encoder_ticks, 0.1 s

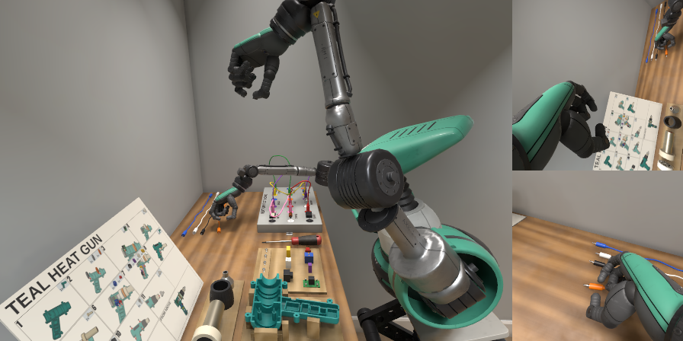R joints 117 67 -92 89 104 -55 31, 644 -277 42, -3 49 -87, 100 -2 -4, 10, tips 17 29 106, 18 65 107, 6 44 74, -10 40 66, -21 39 59. L joints 155 12 -43 44 68 -116 -14, 479 134 508, 34 20 -92, -72 68 -12, 13, tips 17 -27 107, 17 -66 107, 6 -44 75, -10 -40 66, -21 -39 59. Torso joints 121. Base. Camera 403 765 536, 10 -96 -27, -99 -9 -5
3384,2813,1002,3062,3226,1428,2401,10,17,29,106,18,65,107,6,44,74,-10,40,66,-21,39,59,3817,2182,1559,2547,2819,733,1884,13,17,-27,107,17,-66,107,6,-44,75,-10,-40,66,-21,-39,59,121,0,0,2048

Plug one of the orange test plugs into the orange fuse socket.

3381,2819,1004,3075,3214,1447,2404,12,17,28,107,18,66,108,6,44,74,-10,40,66,-21,38,59,3817,2183,1559,2547,2819,733,1884,13,17,-27,107,17,-67,107,6,-43,75,-10,-40,66,-21,-39,59,121,0,0,2048
